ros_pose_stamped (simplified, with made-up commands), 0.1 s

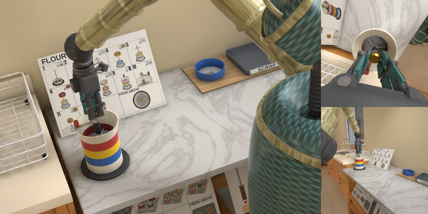R 781 -27 230, 1 -1 -100, -89 46 -1, 28. Camera -258 927 1208, 51 -63 -58, -82 -56 -11
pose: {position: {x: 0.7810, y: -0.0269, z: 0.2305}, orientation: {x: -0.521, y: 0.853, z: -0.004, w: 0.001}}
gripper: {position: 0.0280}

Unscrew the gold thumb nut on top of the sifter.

pose: {position: {x: 0.7818, y: -0.0274, z: 0.2303}, orientation: {x: -0.523, y: 0.852, z: -0.004, w: 0.002}}
gripper: {position: 0.0193}
